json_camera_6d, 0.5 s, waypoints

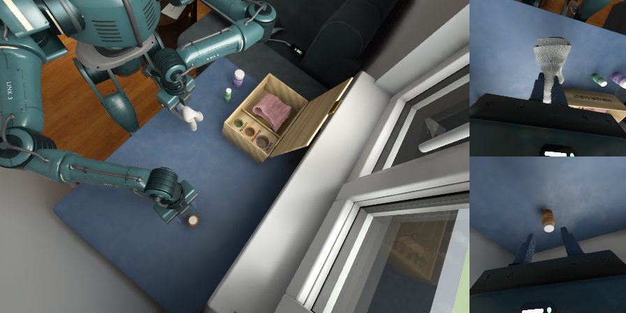R -153 173 675, 7 53 85, 70 -63 34, 51. L -182 -166 729, -11 27 96, 61 -74 28, 13. Base. Camera 1576, 17 -32 -93
{"right": {"position": [-0.153, 0.173, 0.675], "rotation": [-0.714, -0.567, 0.411, 0.697, -0.633, 0.338], "gripper": 0.051}, "left": {"position": [-0.182, -0.166, 0.729], "rotation": [-0.785, -0.615, 0.078, 0.609, -0.742, 0.280], "gripper": 0.013}, "base": [0.000, 0.000, 0.000]}

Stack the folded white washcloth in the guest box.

{"right": {"position": [-0.153, 0.173, 0.675], "rotation": [-0.714, -0.567, 0.411, 0.697, -0.632, 0.339], "gripper": 0.051}, "left": {"position": [-0.012, -0.248, 0.702], "rotation": [-0.787, -0.613, 0.073, 0.597, -0.725, 0.343], "gripper": 0.007}, "base": [0.000, 0.000, 0.000]}
